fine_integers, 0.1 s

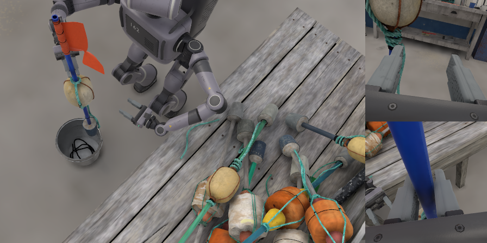R 574 21 1106, 43 83 -35, 89 -45 1, 25. L 449 188 849, 17 -98 3, -98 -17 0, 60. Camera 950 760 2450, -36 -18 -91, -66 74 11
57410,2133,110614,-18572,-11447,-13019,2460,44932,18800,84919,13103,-11029,13561,5985

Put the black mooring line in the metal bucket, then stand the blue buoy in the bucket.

59726,321,107571,-18997,-10958,-13317,33,44853,18784,84979,13092,-11039,13571,5985
